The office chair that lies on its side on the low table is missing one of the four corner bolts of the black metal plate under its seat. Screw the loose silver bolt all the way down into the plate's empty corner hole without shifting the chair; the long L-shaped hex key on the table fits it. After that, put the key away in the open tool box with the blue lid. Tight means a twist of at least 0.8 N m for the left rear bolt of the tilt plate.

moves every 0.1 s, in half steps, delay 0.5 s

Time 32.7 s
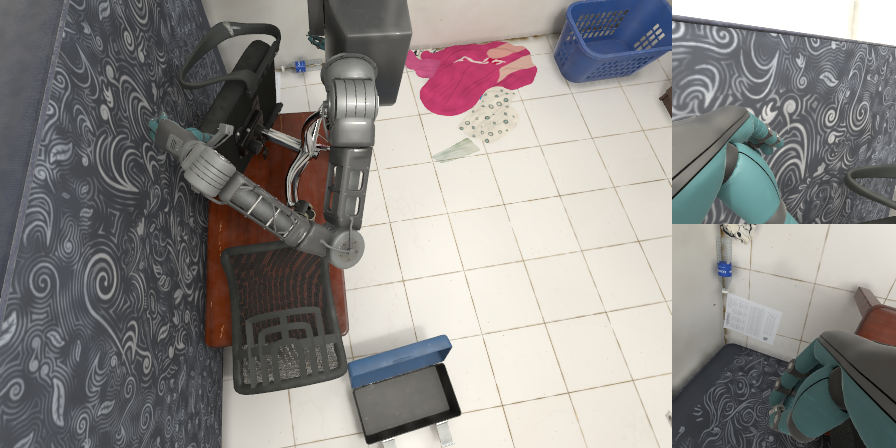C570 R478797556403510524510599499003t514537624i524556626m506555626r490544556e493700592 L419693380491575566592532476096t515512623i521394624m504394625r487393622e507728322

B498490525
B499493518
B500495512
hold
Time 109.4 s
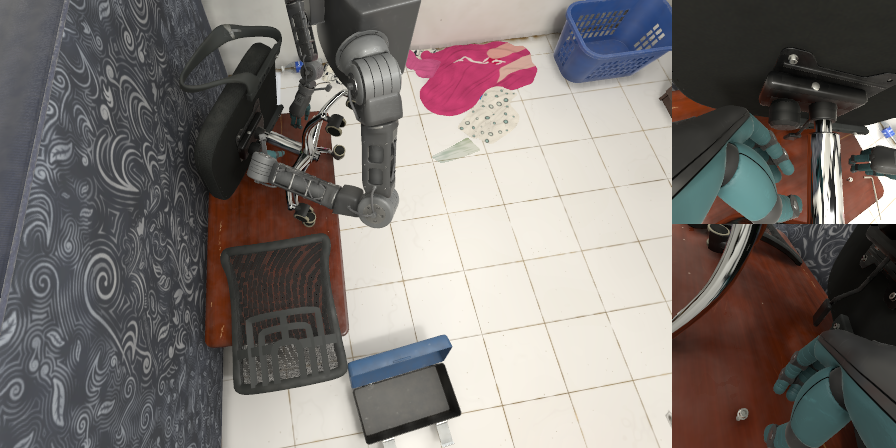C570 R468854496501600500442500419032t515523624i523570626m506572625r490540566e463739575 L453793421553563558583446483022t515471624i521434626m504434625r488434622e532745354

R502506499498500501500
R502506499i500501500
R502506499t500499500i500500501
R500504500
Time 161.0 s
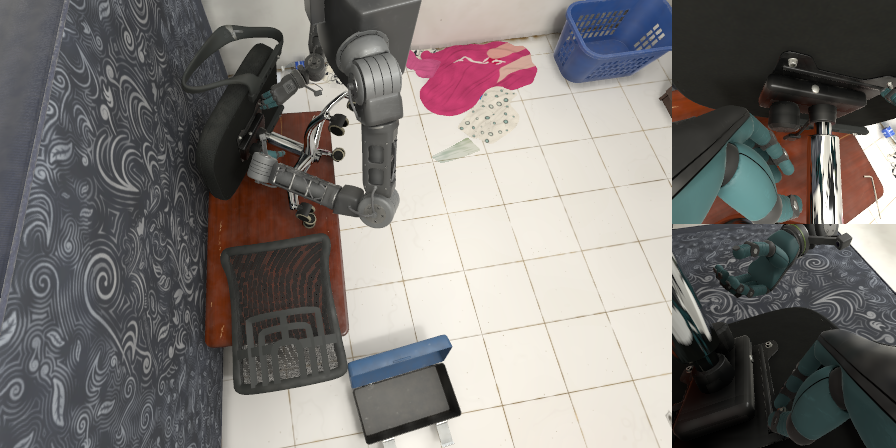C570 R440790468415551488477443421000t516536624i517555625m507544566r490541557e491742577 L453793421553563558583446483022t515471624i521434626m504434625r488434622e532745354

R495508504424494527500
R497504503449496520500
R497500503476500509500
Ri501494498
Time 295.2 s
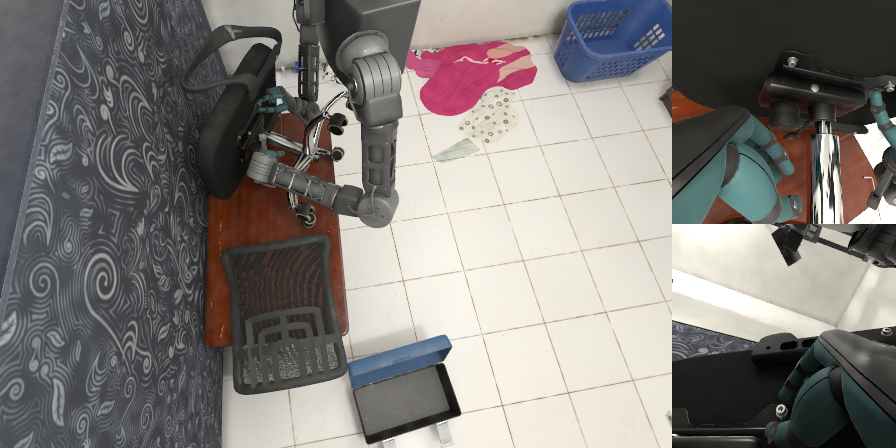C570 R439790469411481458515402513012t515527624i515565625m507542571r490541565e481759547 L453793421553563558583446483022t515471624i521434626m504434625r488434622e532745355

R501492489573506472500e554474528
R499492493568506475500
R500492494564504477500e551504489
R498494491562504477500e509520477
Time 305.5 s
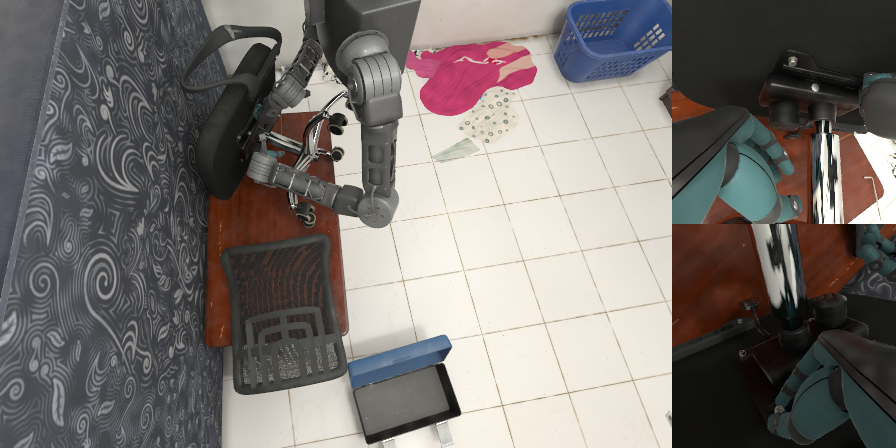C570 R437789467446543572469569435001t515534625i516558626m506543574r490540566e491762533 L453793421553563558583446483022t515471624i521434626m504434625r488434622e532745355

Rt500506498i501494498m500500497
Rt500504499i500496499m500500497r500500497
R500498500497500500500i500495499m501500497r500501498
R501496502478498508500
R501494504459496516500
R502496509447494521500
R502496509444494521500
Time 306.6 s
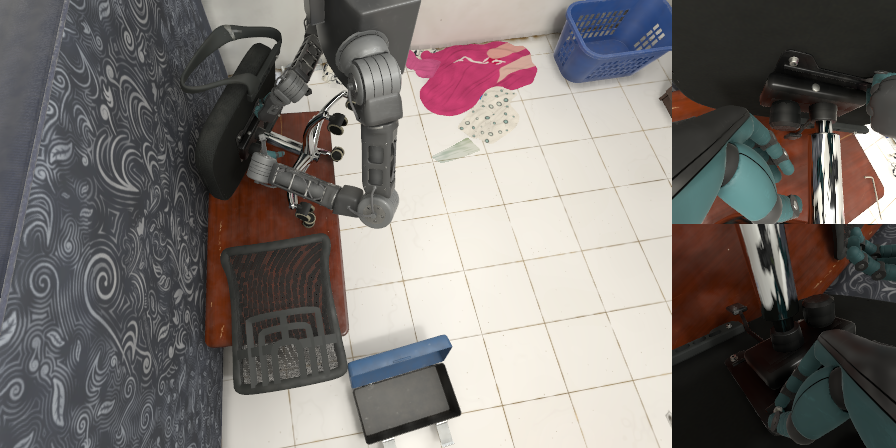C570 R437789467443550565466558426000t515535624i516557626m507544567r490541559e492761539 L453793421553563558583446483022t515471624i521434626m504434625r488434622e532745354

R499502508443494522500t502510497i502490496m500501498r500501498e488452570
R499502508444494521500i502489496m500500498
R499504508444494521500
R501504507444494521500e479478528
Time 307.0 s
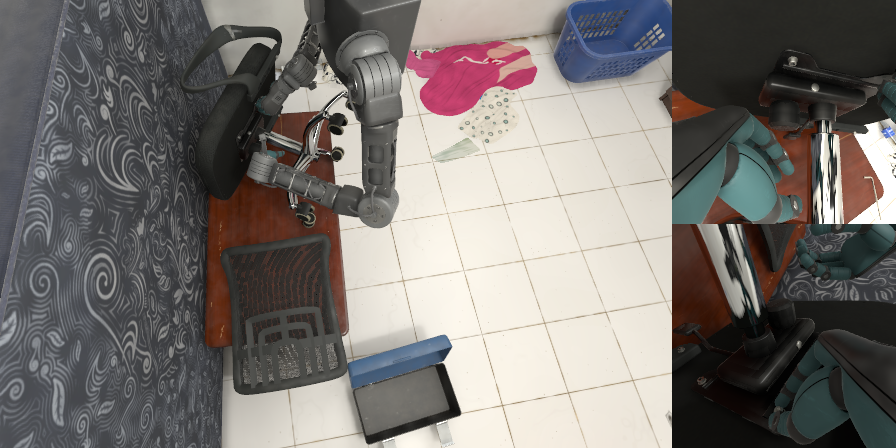C570 R438789468432562540464520409000t515536624i516556626m507544566r490542559e493754559 L453793421553563558583446483022t515471624i521434626m504434625r488434622e532745355

R500504506444496521500
R498506507444496521500
R500506506441494520500
R498506504441494520500
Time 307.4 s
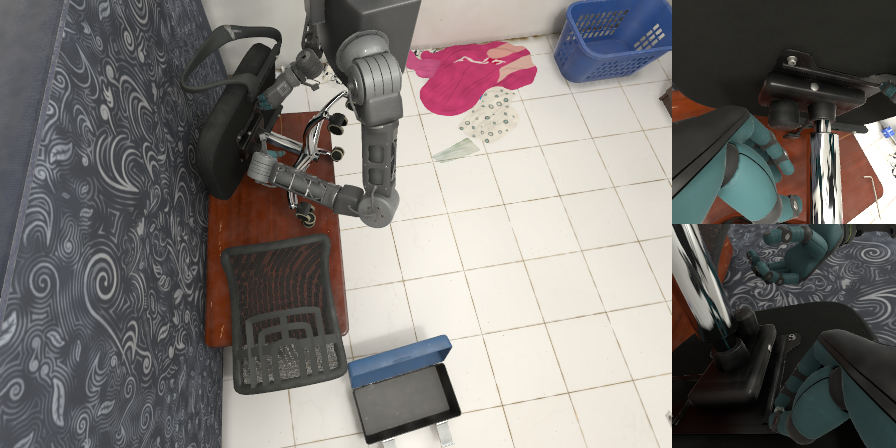C570 R438789468422561512469478408000t515536624i516556625m507545564r490543556e492744574 L453793421553563558583446483022t515471624i521434626m504434625r488434622e532745355

R498506504443494522500
R498506504444496521500
R497508503443496519500
R497508503441496520500
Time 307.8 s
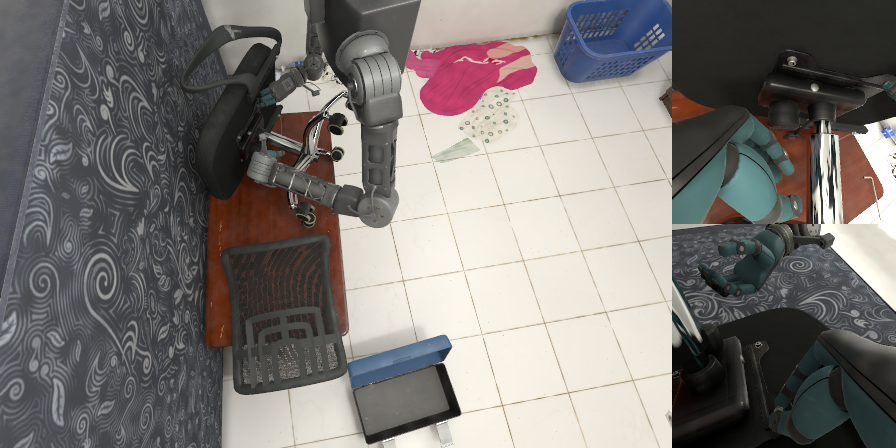C570 R438789469414549487478441422000t515536624i516556625m507545563r490543556e488741578 L453793421553563558583446483022t515471624i521434626m504434625r488434622e532746355

R497508500443496522500
R497508500444496521500
R496510498443496519500
R496508498447496518500
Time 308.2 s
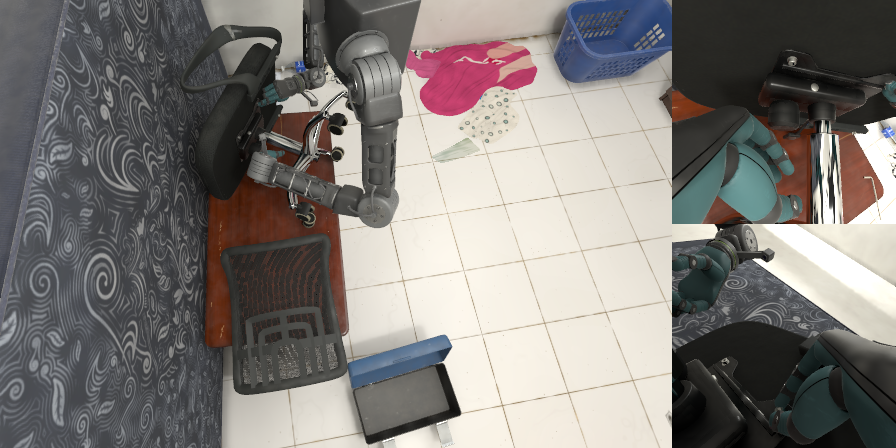C570 R438789469410527467492413451000t515536624i516556625m507545563r490543556e483746573 L453793421553563558583446483022t515471624i521434626m504434625r488434622e532746354

R496506498465498511500
R497502500485500504500
hold
hold
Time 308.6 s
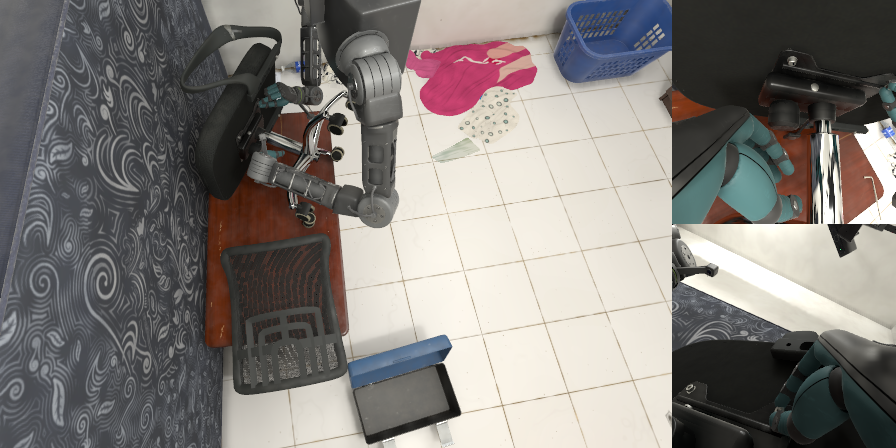C570 R438790469410498457507401488000t515536624i516556625m507545563r490543556e481754559 L453793421553563557583446483022t515471624i521434626m504434625r488434622e532746354

Rt503506498i501492497
Rt503503499i500495498m499500501
Rt501501500i500498499
Rt499500500i501500500m501500500
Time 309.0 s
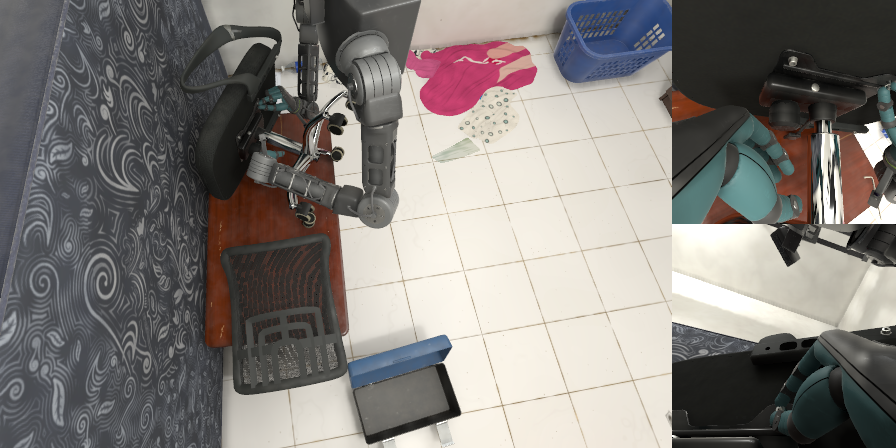C570 R438790469412480457516402514000t515537624i516557626m507545563r490543556e480759547 L453793421553563558583446483022t515471624i521434626m504434625r488434622e532746354

Rt499498500i500502500m501500499
Rt500496500i500504500
R497500500t500492500i499507500m499500502r500499502
Rt500490501m499498504r500499505
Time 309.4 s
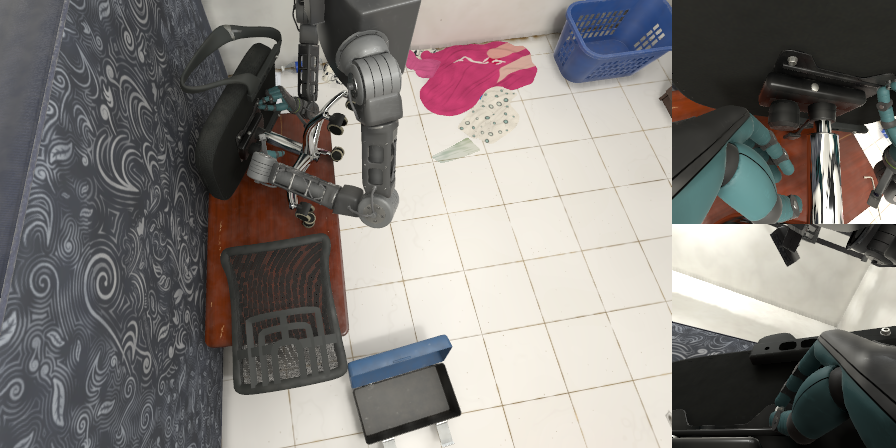C570 R438790469412480458516402514000t515536624i516557625m507545563r490543556e480759547 L453793421553563558583446483022t515471624i521434626m504434625r488434622e532746354

Rt499489501i499504500m499499507r500499505
R497500500t498489502m500500504r500499505
R499500498t498495501m500500502r500499505
R504500499t500502500m500500502r500499504
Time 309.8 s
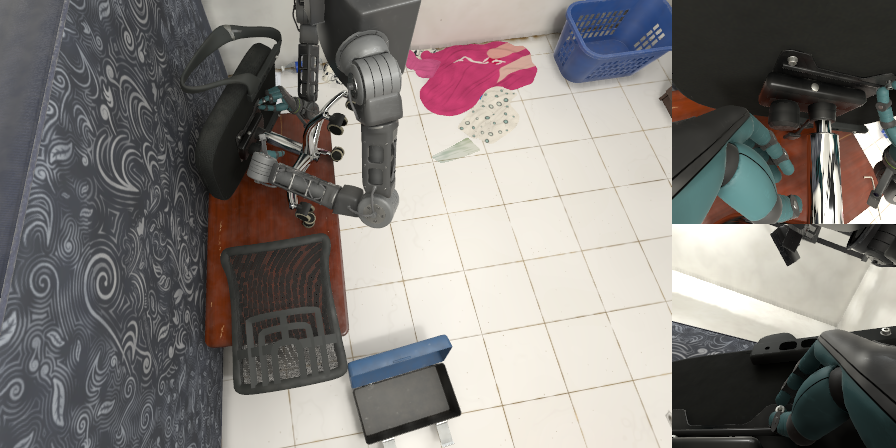C570 R438790469412480458516402514001t515536623i516560625m507545563r490543556e480759547 L453793421553563558583446483022t515471624i521434626m504434625r488434622e532746354

R509498498519502492500t500504500r500499503
R507492496554506481500m500500502
R506488500584510469500m500500502
R503486503600510463500m500500502
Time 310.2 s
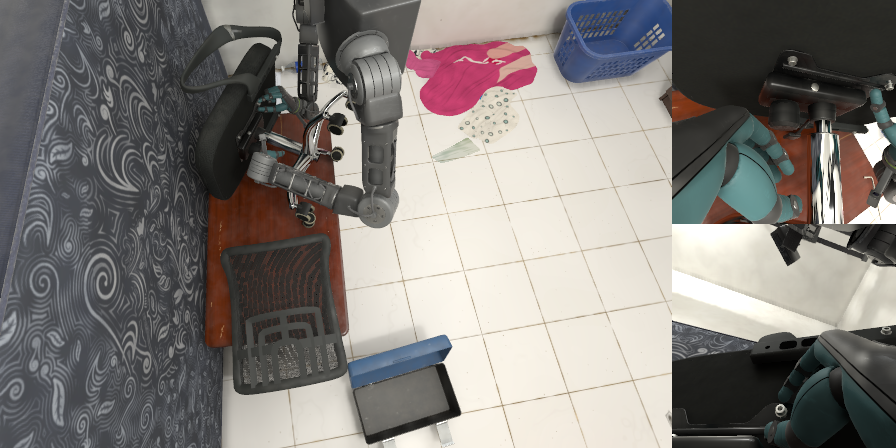C570 R438790469411480458516402514014t515525625i515565626m506544569r490541562e480759547 L453793421553563558583446483022t515471624i521434626m504434625r488434622e532746354

R502486499603510464500m500500502
R502488490591506468500m500500502
R503490487578504471500e546464540
R501492492569506473500e560482515
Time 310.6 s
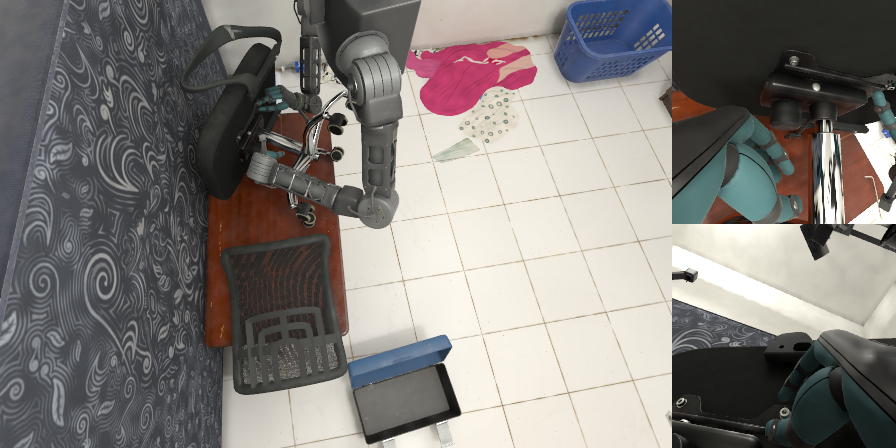C570 R439790468409498458507401491011t515528625i515566626m507543571r490540566e481756554 L453793421553563558583446483022t515471624i521434626m504434625r488434622e532746354

R500494494563506476500
R499494493562506477500e534512482
R497494490562506477500e493526470
R495496491564504477500e473540455
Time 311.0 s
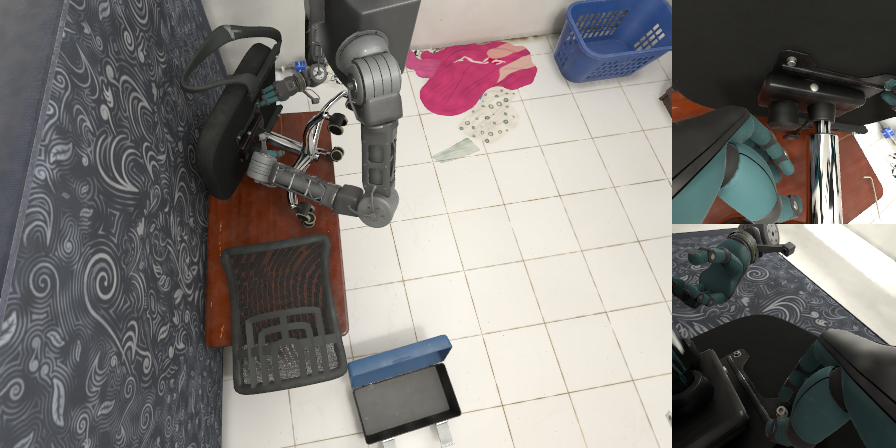C570 R439790469412542479483429432011t515528625i515566626m507543573r490540566e486744575 L453793421553563558583446483022t515471624i521434626m504434625r488434622e532746355

R495502491573506472500e485556426
R497504490582508470500e501568389
R497504487591508465500
R493506488601508462500
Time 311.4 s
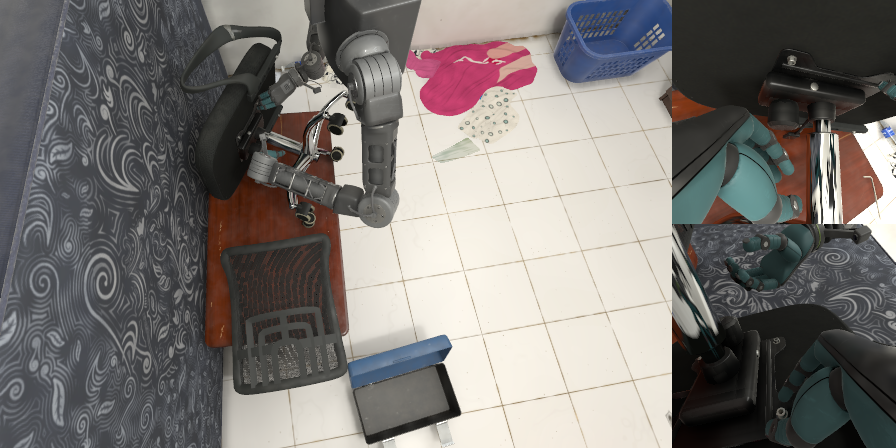C570 R439789468420560507469469410011t515528625i515566626m507543574r490540566e496742575 L453793421553563558582446483022t515471624i521434626m504434625r488434622e532745354

R491504489590508464500
R495500494553504479500
R498500501518502493500
hold
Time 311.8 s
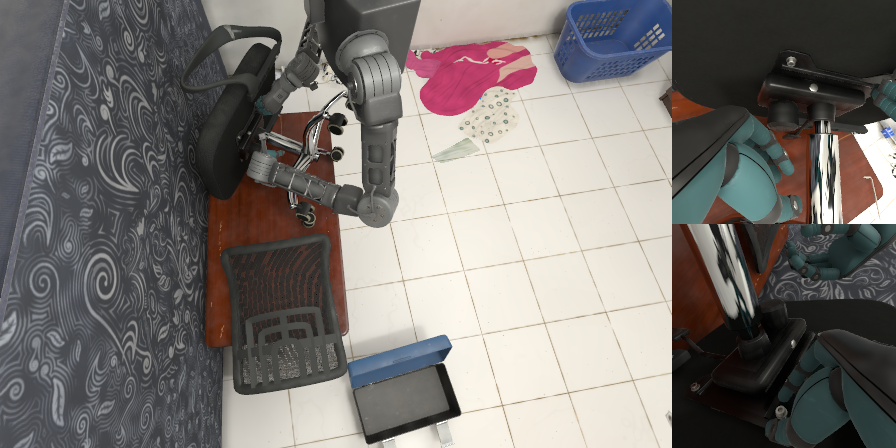C570 R438789468433561543463524410011t515528625i515566626m507543574r490540566e493753561 L453793422553563558582446483022t515471624i521434626m504434625r488434622e532745355

hold
hold
Rt500506500i500495500
hold
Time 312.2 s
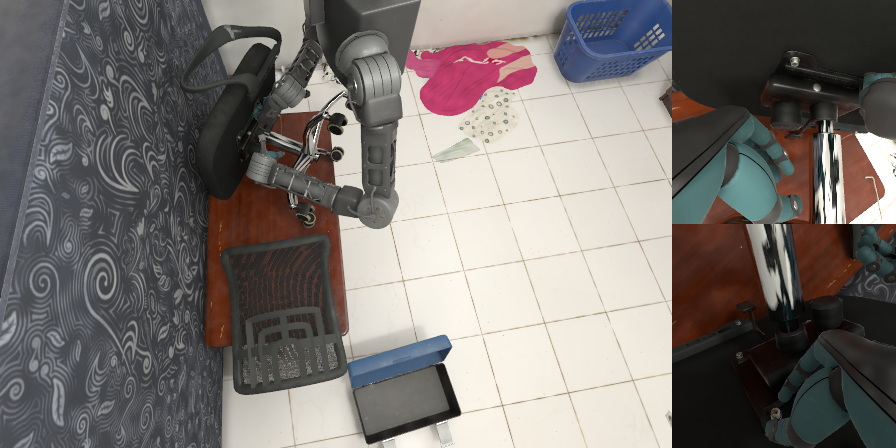C570 R437789467446543572469569435010t515528625i515565626m507543574r490540566e491762533 L453793420553563557583446484022t515471624i521434626m504434625r488434622e532745355

Rt500506500i501494500
R498500501t500506500i501494500
Rt500505500i501495500
Rt500502500i500497500
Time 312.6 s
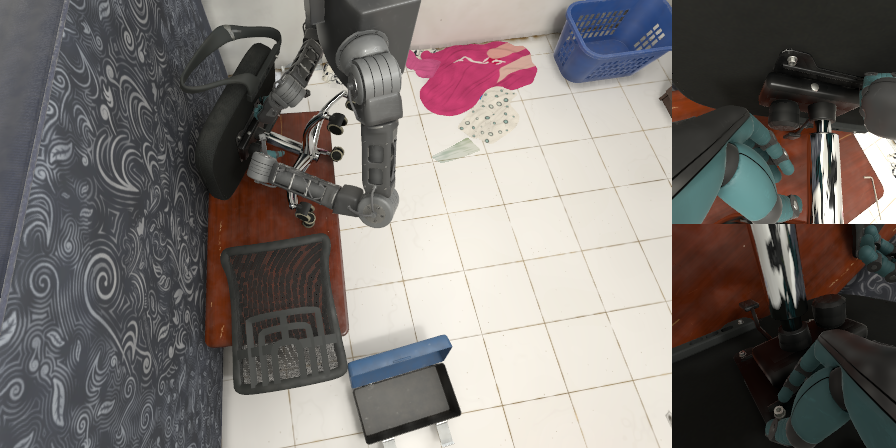C570 R437789467446544572469569435009t515529625i515564626m507543574r490540566e491762532 L453793421553563558583446483022t515471624i521434626m504434625r488434622e532745355

Rt500505498i500495498
R498500501t500510496i501491496m500500497r500500497
Rt501513495i502488495
Rt501510497i502491497m500500497r500500497
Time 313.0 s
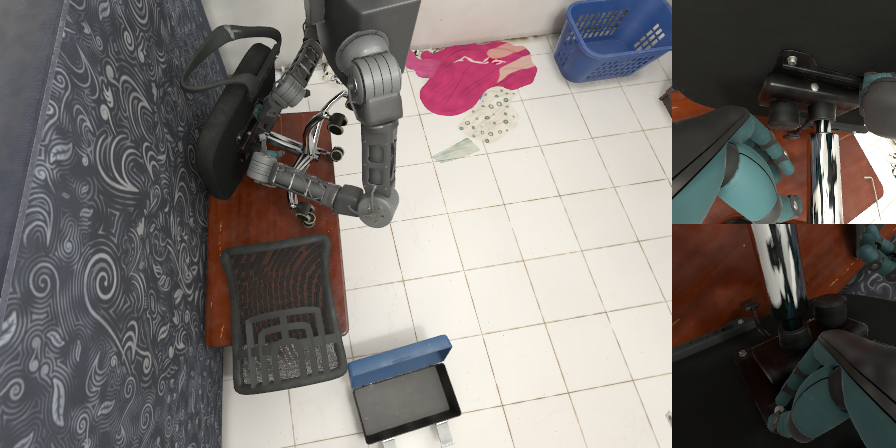C570 R437789468446543572469569435000t515535625i516558626m507543574r490540566e491762533 L453793421553563558583446483022t515471624i521434626m504434625r488434622e532745355

Rt500506498i501495498m500500497r500500497
Rt500504499i501496499m500500497r500500497
R500500500498500501500m500500497
R501498502481498508500m500500497r500501498
R501496504460496515500m500501498
R502496509447494518500
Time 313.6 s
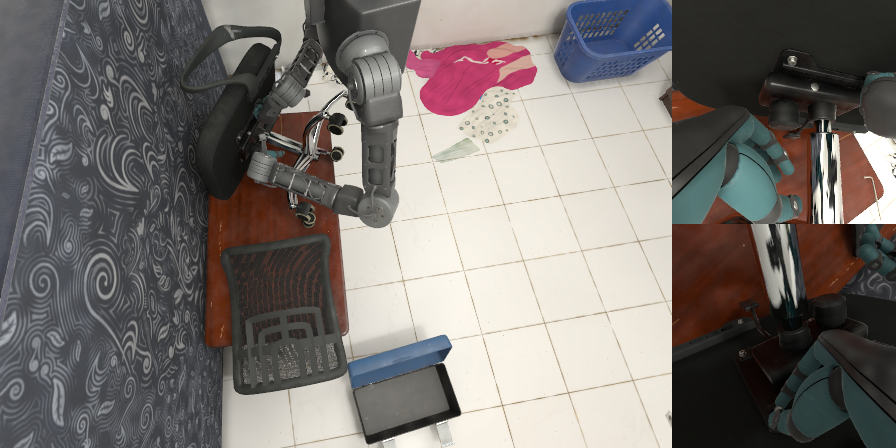C570 R437789468446543572469569435000t516537624i516557625m507543571r490540563e491762533 L453793421553563558583446483022t515471624i521434626m504434625r488434622e532745355

R502496509444494521500
R501498507444494521500t500506498i500495498
R502498506444494521500t501507498i501494498
R502500509444494521500t501508497i500493497m500500499r500501499
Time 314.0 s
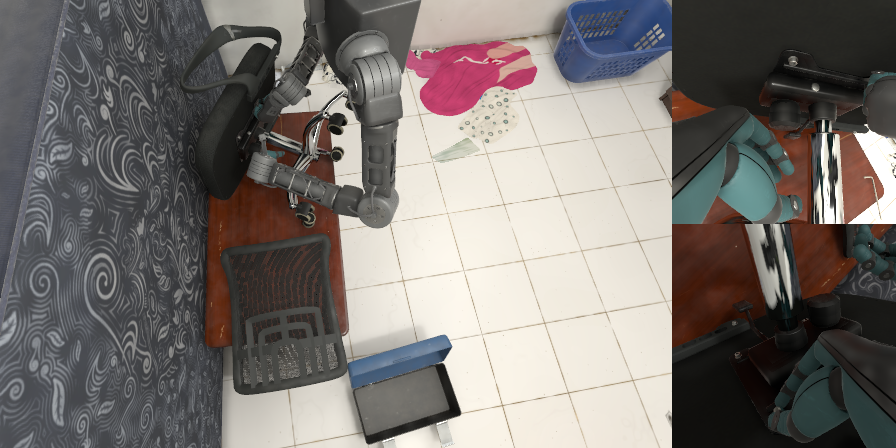C570 R437789467444547568467562429000t515536625i516557625m507544567r490541560e491762535 L453793421553563557583446483022t515471624i521434626m504434625r488434622e532745355

R501500507443494522500t502510497i501492497m500500498r500501498e490450584
R501502507443494522500t502508498i501493498
R501502507444494521500t501509497i501492497m500500498r500501498
R500504506444494521500t501510497i501491497
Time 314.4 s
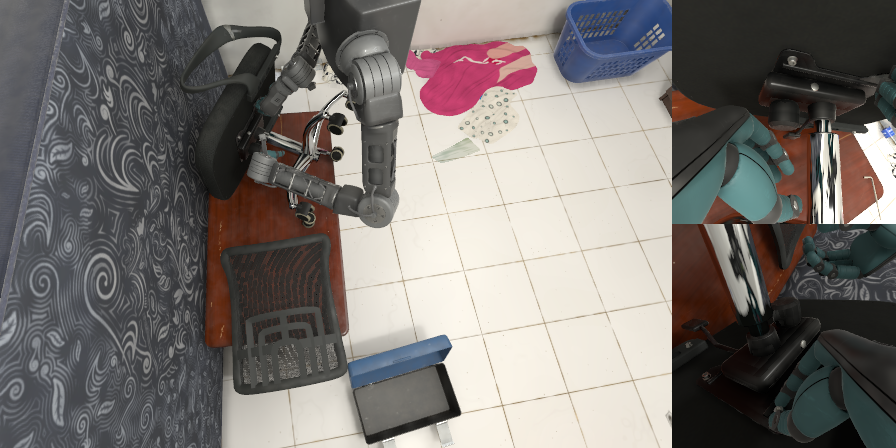C570 R437789468434561544464526410000t515536624i516557625m507544566r490541559e494756554 L453793421553563558583446483022t515471624i521434626m504434625r488434622e532745355

R500504506443494519500t502511496i502490496m500501498e479476531
R500504506443494519500t502510497i502491497
R500504506443494522500t502511497i501490497
R498504504443496522500i501490497
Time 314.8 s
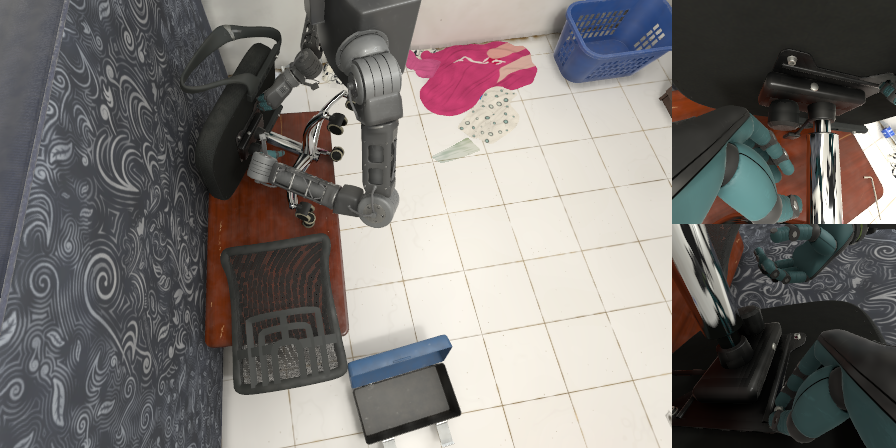C570 R438789469422561513468479407000t515537624i516557625m507544565r490542557e492744574 L453793421553563558583446483022t515471624i521434626m504434625r488434622e532745355

R498504504441496520500
R497504503441494520500i502489496
R497506503443494522500
R498506501444496521500
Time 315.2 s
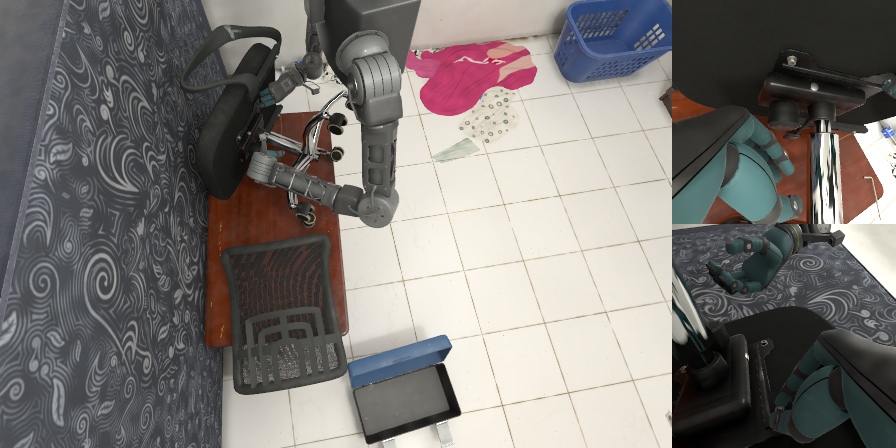C570 R438789469415552490477446419000t515537624i517557625m507545563r490543556e489741578 L453793422553563558583446483022t515471624i521434626m504434625r488434622e532745355

R497506500443496519500
R497508500441496520500
R497508500441496520500
R496508498443496519500
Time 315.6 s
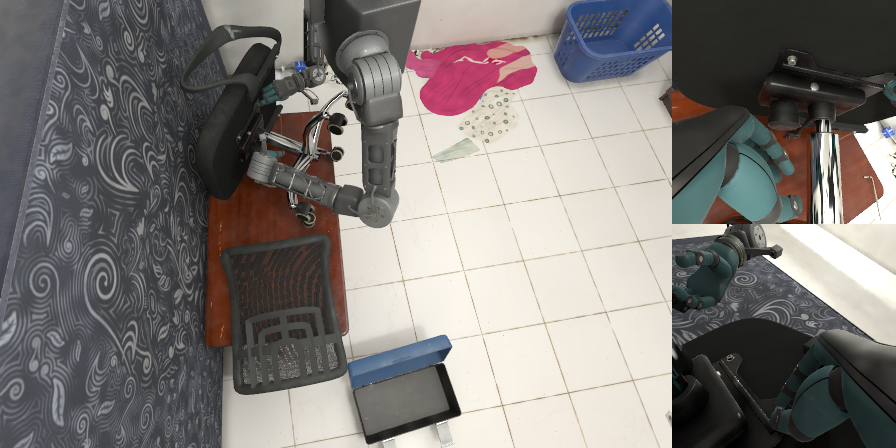C570 R438789469410531469490416446000t515537624i516557625m507545563r490543556e484744575 L453793421553563558583446483022t515471624i521434626m504434625r488434622e532745354

R496508498446496519500
R496504498462498514500t504510496r500500499
hold
hold
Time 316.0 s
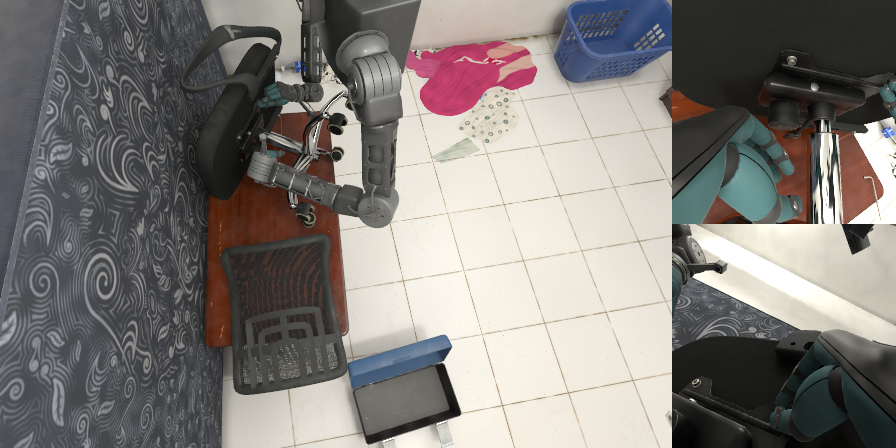C570 R438790469410499457507401488000t514538624i516557625m507545563r490543556e482754559 L453793421553563558583446483022t515471624i521434626m504434625r488434622e532745354

hold
Rt502507498i501493497
Rt502504499i500496499m500499501r500500501
Rm500499502r500499502
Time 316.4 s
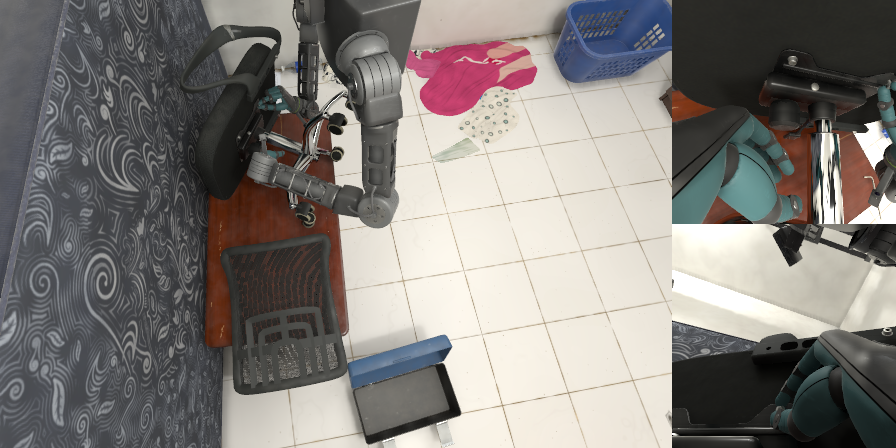C570 R438790469412480457516402514000t514538624i516557625m507545563r490543556e481759548 L453793421553563557583446483022t515471624i521434626m504434625r488434622e532745355

R497498500m500499503r500499503
hold
Rm500500502
hold
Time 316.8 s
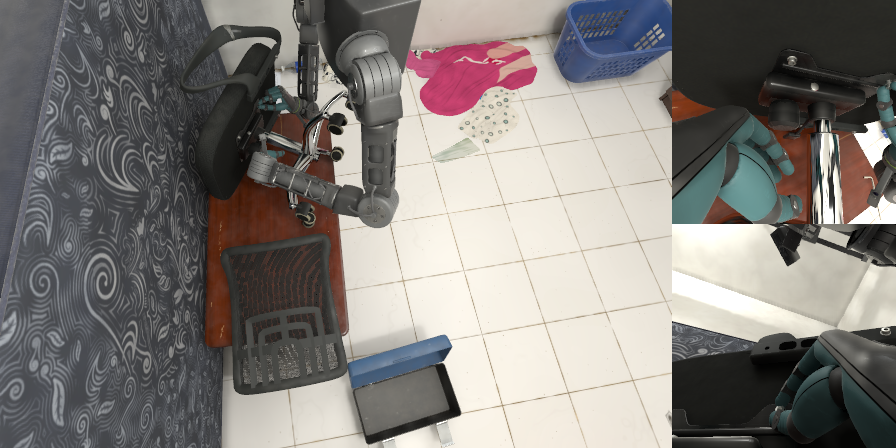C570 R438790469412480458516402514000t515537624i516557625m507545563r490543556e481759547 L453793421553563558583446483022t515471624i521434626m504434625r488434622e532745354

Rt502506498i501495498
Rt501504499i501497499
Rt500501500i500499500
Rt500498500i500502500
Rt500496500i499504500m500500499
Rt500493500i499507500m500500501r500499501
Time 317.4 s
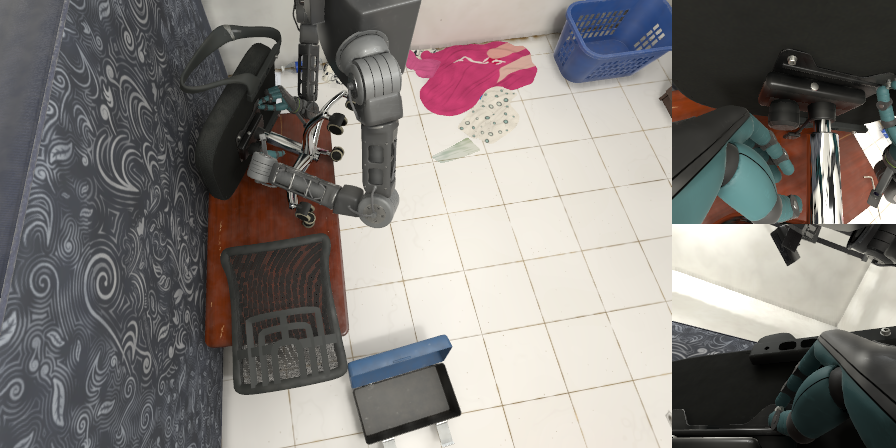C570 R438790469412480458516402514000t516536624i516557625m507544566r490542559e481759547 L453793421553563558583446483022t515471624i521434626m504434625r488434622e532745355

Rt500491500i499507500m500499503r500499504
Rt499490501i499504500m500499504r500499505
Rt498490501m499499504r500499505
Rm499499504r500499504
R502502499t497495501
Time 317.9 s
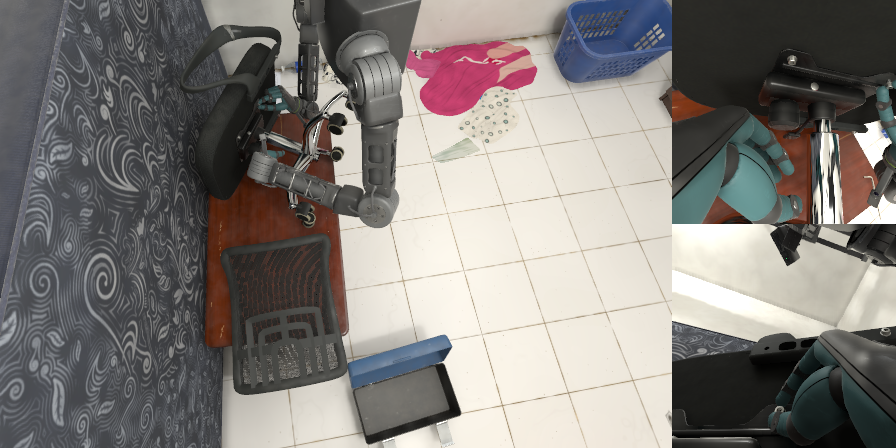C570 R438790469411480458516402514001t516535624i516559625m507544566r490542559e481759547 L453793421553563558583446483022t515471624i521434626m504434625r488434622e532745355

R506498498516502494500t499502500m500500502
R509494498550506482500t500504500m500501502
R508488501581508469500t501504500
R504486502598510465500
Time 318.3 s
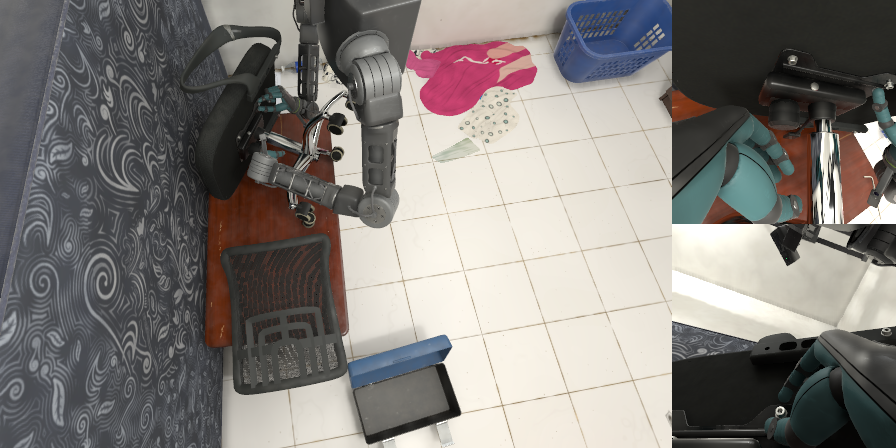C570 R438790469411480458516402514012t516527624i515565625m506543570r490540564e481759547 L453793421553563558583446483022t515471624i521434626m504434625r488434622e532745355

R500486497604510462500
R501488492592508467500
R504490489578504471500e544462544
R501492492569504473500e557480518
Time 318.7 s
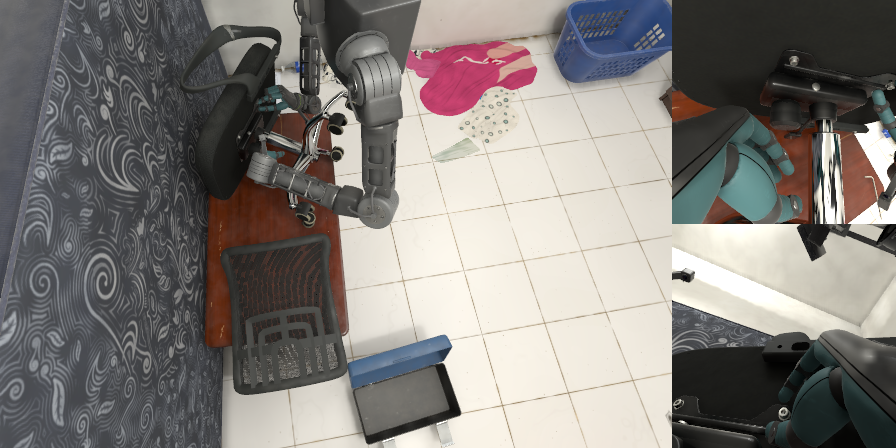C570 R438790468409496458508401492012t515527624i515565625m506543573r490540566e481757554 L453793421553563557583446483022t515471624i521434626m504434625r488434622e532745355

R499492493565506474500
R498494494562506477500e539512481
R498496491563506479500e496526470
R497498490564506477500e471540456
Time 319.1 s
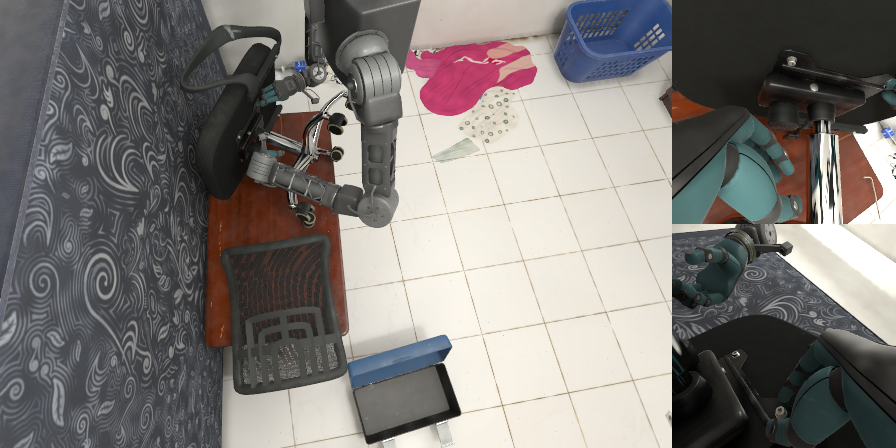C570 R438789469411541479483428433010t515529624i515565625m506543574r490540566e486743575 L453793421553563558583446483022t515471624i521434626m504434625r488434622e532745355

R495500491572506474500e481554427
R495502491581506469500
R497504490590508467500
R493506488601508462500
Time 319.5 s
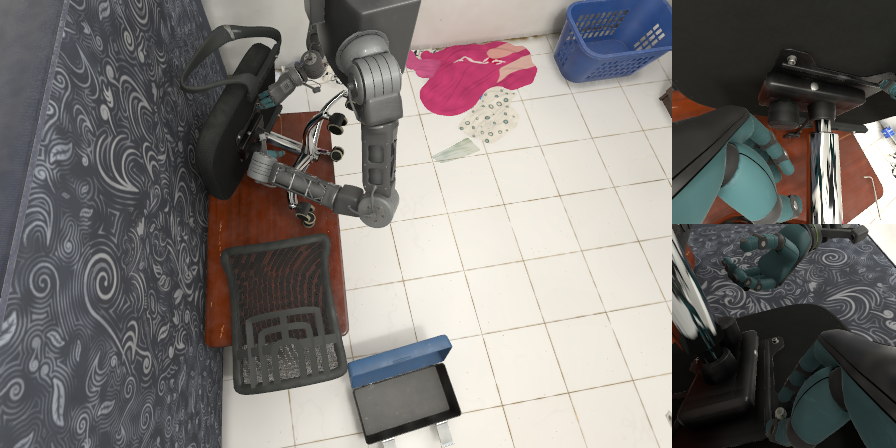C570 R439789469420560506470468410010t515529624i515565625m506543574r490540566e496742576 L453793421553563558582446483022t515471624i521434626m504434625r488434622e532745354

R491504489593508464500
R494500492556506477500
hold
hold
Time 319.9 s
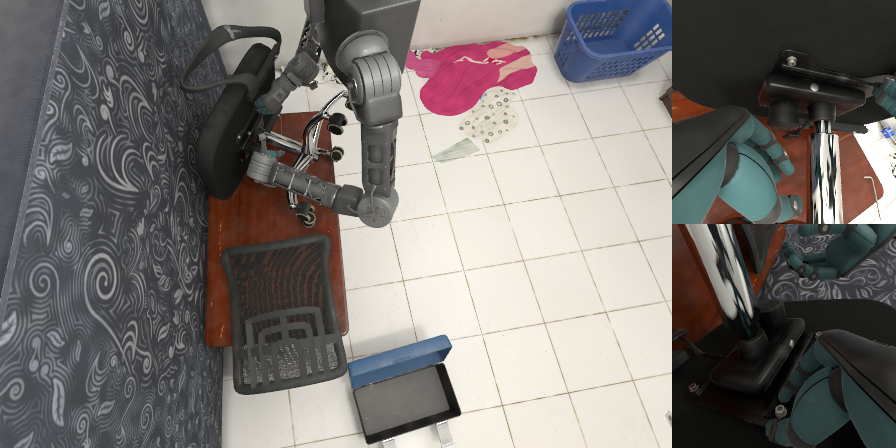C570 R438789468433561542464522409010t515529624i515565625m506543574r490540566e493752562 L453793422553563558583446483022t515471624i521434626m504434625r488434622e532745355

R501500504
R499500498t500505500i501495500
R496500498
hold
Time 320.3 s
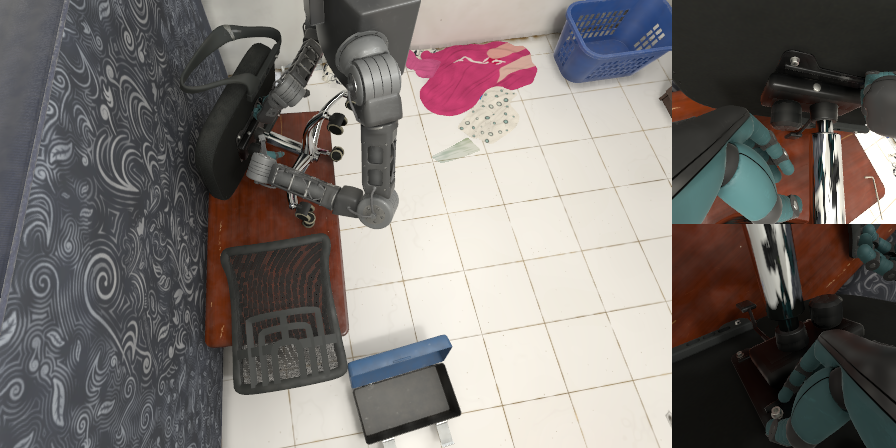C570 R437788467446544572469569435010t515529624i515565625m506543574r490540566e491762533 L453793420553563557583446484022t515471624i521434626m504434625r488434622e532745354

Rt500505500i500495500
Rt500504500
R500500500t500505500i499500500
R501498502493498504500t500505500
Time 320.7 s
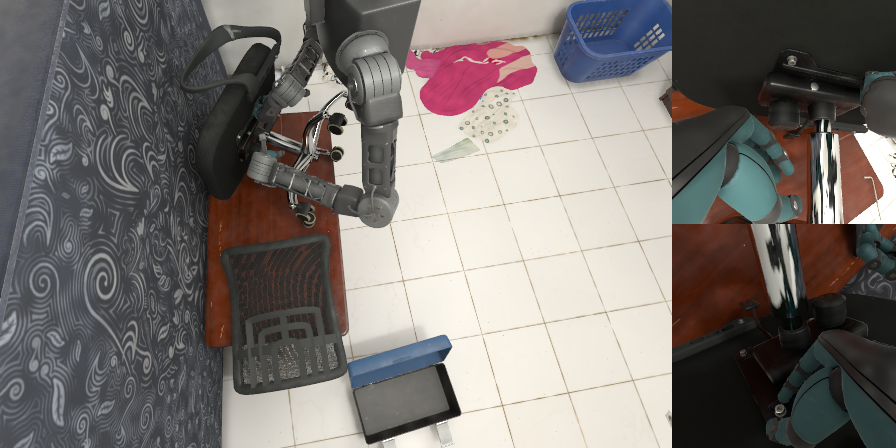C570 R437788468446544572469569435007t515531624i515563625m506543574r490540566e491762532 L453793421553563558583446483022t515471624i521434626m504434625r488434622e532745355

R501496504473496512500t500503499i501495499
R501496507454496517500t500506497i502490497m500500498r500500498
R502496509444494521500t500509496i502486496m500500497r500500497
R502496509444494521500t501511496m500500497
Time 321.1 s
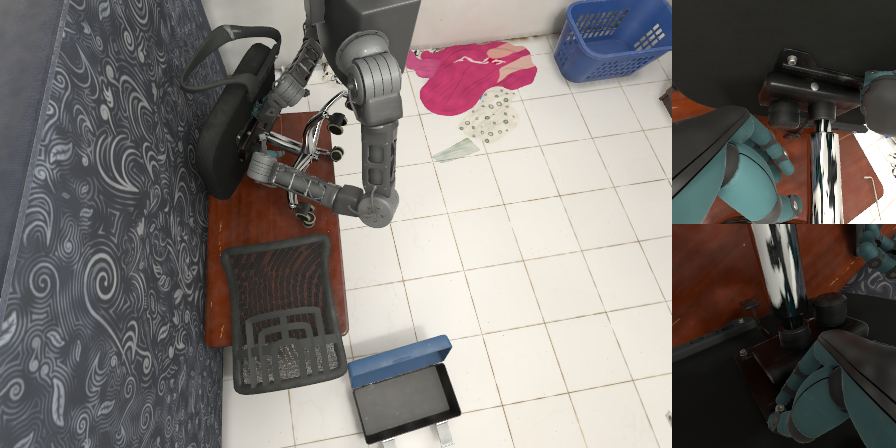C570 R437789468446544572469569435000t515536625i516559626m506543574r490540566e491762533 L453793421553563558583446483022t515471624i521434626m504434625r488434622e532745355

R502498509444494521500m500500497r500500497
R502498509444494521500m500500497r500500497
R501500510443494522500m500500497e490450591
R499500508443496522500m500500497r500500497e489450580
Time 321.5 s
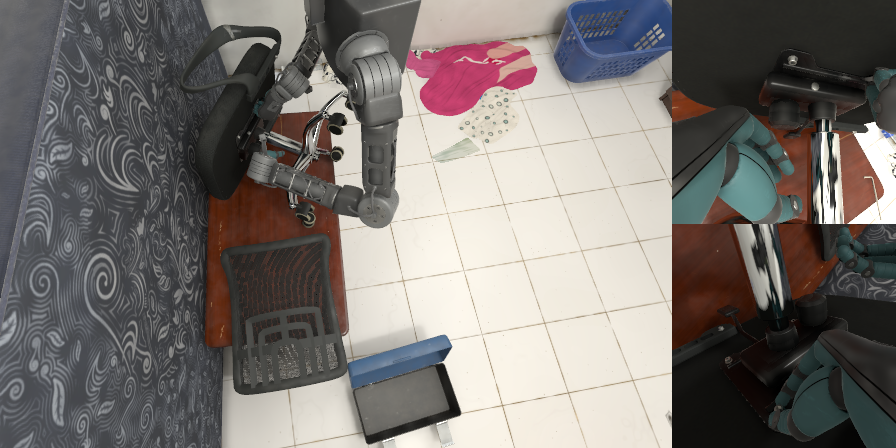C570 R437788468441553560466551421000t515537624i516558626m506544573r490540565e493760541 L453793421553563558583446483022t515471624i521434626m504434625r488434622e532745354

R499500508443496522500
R499502508444494521500m500500497r500501497
R499504508444494521500
R499504508444494521500t502509497i502490496m500500497e475480526
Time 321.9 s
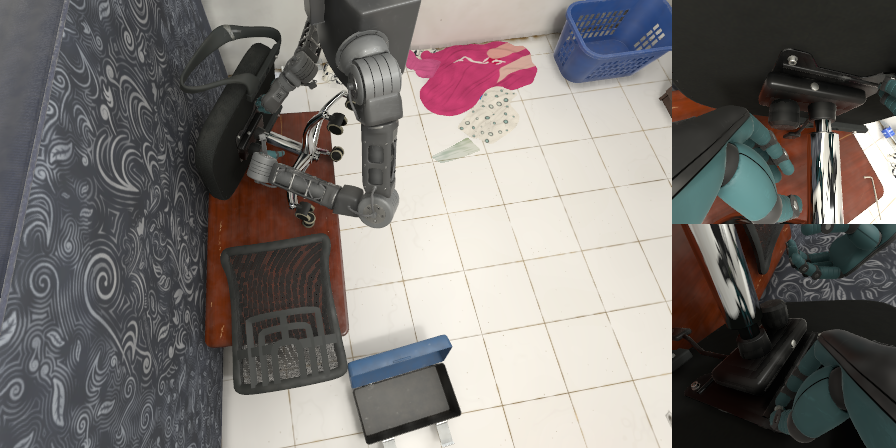C570 R437788468430563534465512407000t515538624i516558626m506544569r490540561e494753561 L453793421553563558583446483022t515471624i521434626m504434625r488434622e532745354

R501504507443494522500t502510497i502489496m500500497r500501499
R498504507443494522500m500501498
R500504506443494522500m500501498r500501499
R498506504444494521500r499501499
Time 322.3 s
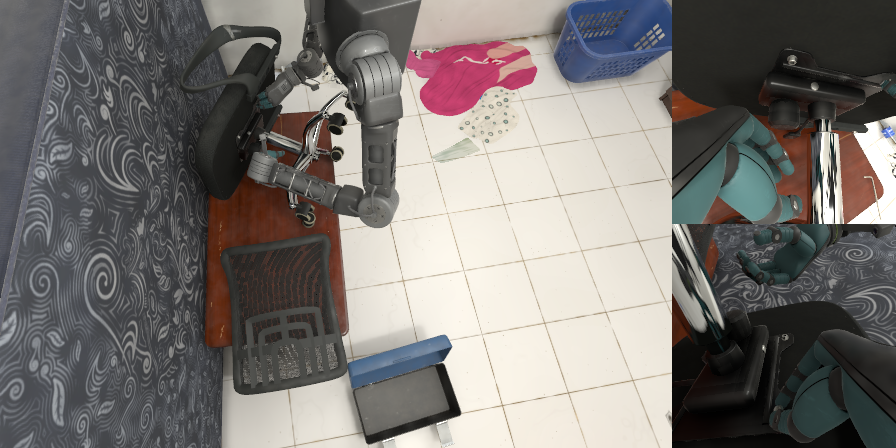C570 R438789469420560507470470409000t515538624i516557626m506544566r490541558e492743575 L453793421553563558583446483022t515471624i521434626m504434625r488434622e532745355

R498506504443494519500
R498506504443494519500
R497506503441496520500
R498508501444496521500
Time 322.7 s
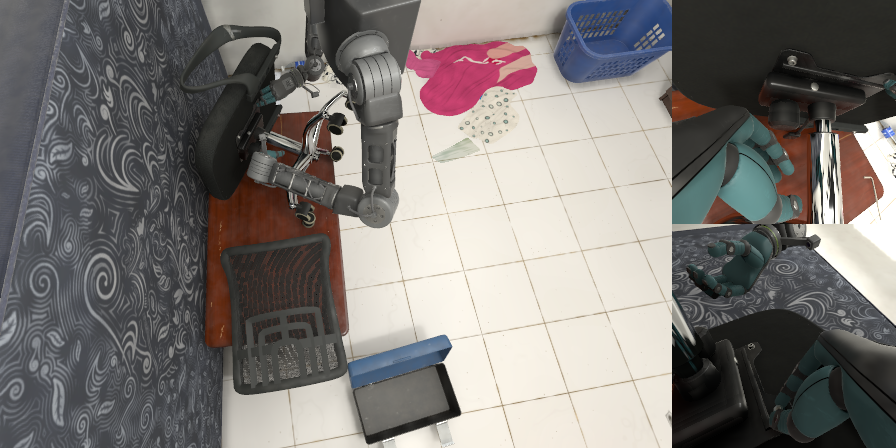C570 R438789469413545482481434427000t515537624i516557625m506545563r490542557e487741578 L453793421553563558583446483022t515471624i521434626m504434625r488434622e532746354

R497508500444496521500
R497508500444496521500
R496508498443496519500
R496506498452496517500
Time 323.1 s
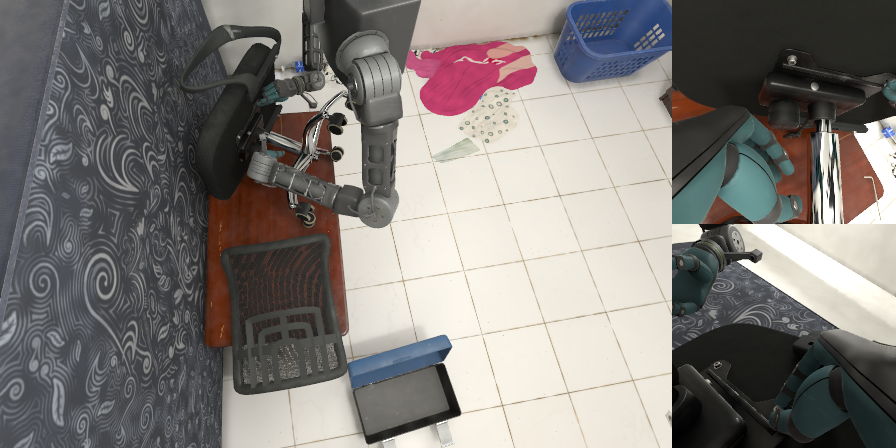C570 R438789470409522464495409458000t515537624i516557625m506545562r489543556e483746572 L453793421553563558583446483022t515471624i521434626m504434625r488434622e532746354

R495502497471498509500
R495500497
Rt504511497r500501500
hold
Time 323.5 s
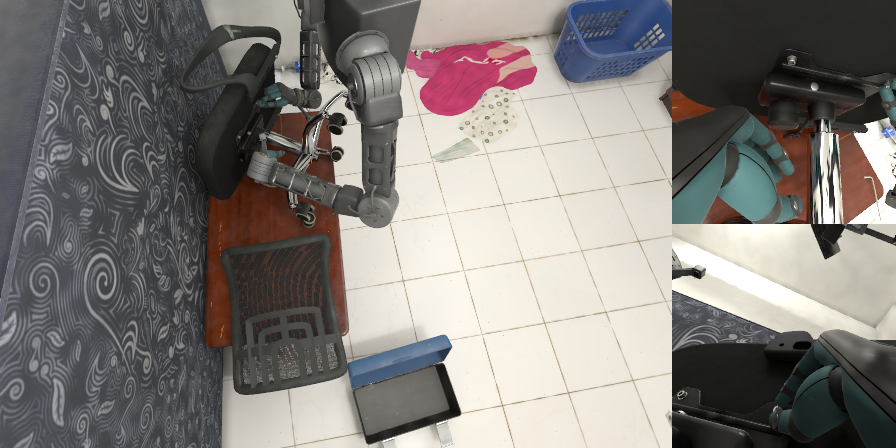C570 R438790470410492457510401496000t515537624i516556625m506545562r489543556e481755558 L453793421553563557583446483022t515471624i521434626m504434625r488434622e532746354

Rt502506498i501494498
Rt500501500i500499500r500499500
Rt500498500i500502500
Rt500496500i500504500
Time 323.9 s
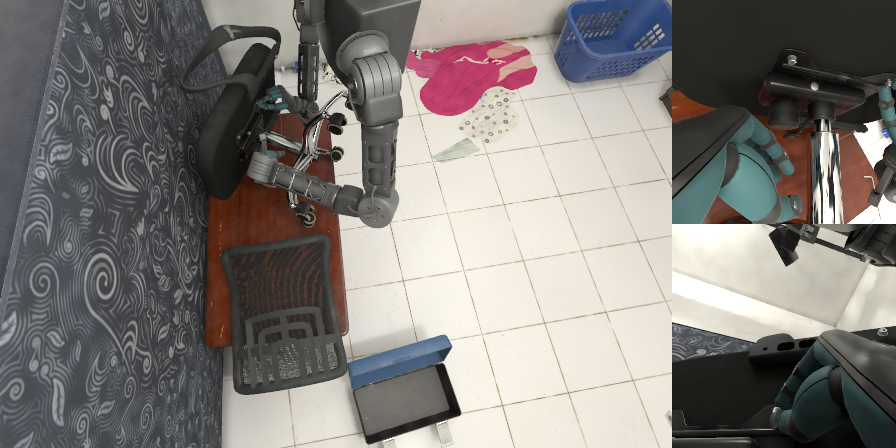C570 R438790470412479458516402514000t514537624i516556625m506545562r489543556e481759547 L453793422553563558583446483022t515471624i521434626m504434625r488434622e532746354

Rt500492500i499507500m500500502r500499502
Rt501491500i499507500r500499505
Rt501490501m500499507r501498507
Rt500490501m500497506r501498506
Rt499490501m500499507r500499505
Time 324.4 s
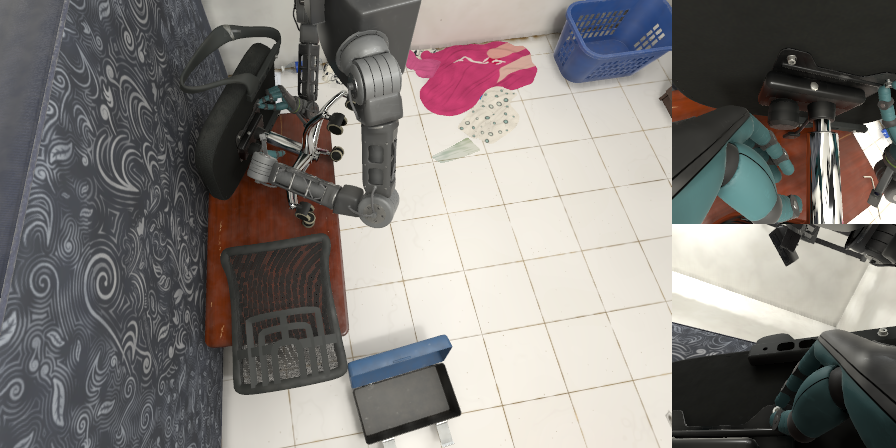C570 R438790470412479458516402515000t514536624i516558625m506545562r489542556e481759547 L453793421553563558582446483022t515471624i521434626m504434625r488434622e532746354

R500500500t498493501m500500505r500500503
R506498498515502496500t499501500
R507494496548506483500t500504500m500500502r500500501
R507490499579508470500t500505500m500500502r500500501
